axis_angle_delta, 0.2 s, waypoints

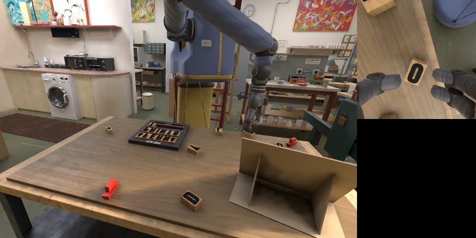R 661 10 940, 0 0 -100, -65 76 0, 47, tips 0 -35 159, 15 34 160, -15 34 161. Base. Camera 1318 -522 1266, -90 23 -36, 24 97 3

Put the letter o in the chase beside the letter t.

position: -0.1 -0.1 -0.2; rotation: 0.00 0.00 1.00 34.5; thumb: 0.0 0.0 0.0; index: 0.0 -0.1 0.0; middle: 0.0 0.0 0.0
base: 0.0 0.0 0.0
